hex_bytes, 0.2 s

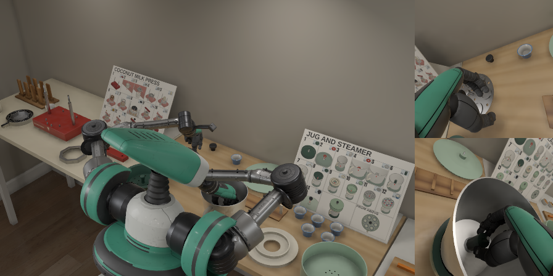R 42 1148 1316, -1 100 0, 91 1 42, 20, tips 16 28 125, 24 63 125, 6 64 125, -10 43 56, -22 41 51. L -63 1088 1612, 0 100 -1, -20 -1 -98, 38, tips 15 -20 124, 24 -73 125, 6 -74 125, -10 -40 66, -21 -39 60. Base. Camera 1234, -1 54 84, 100 2 0

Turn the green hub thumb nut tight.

7F7806805801806D19F258008008008008008008008008008008008008008008008008008008008008009A3800800800800800800800800800800800800800800800800800800
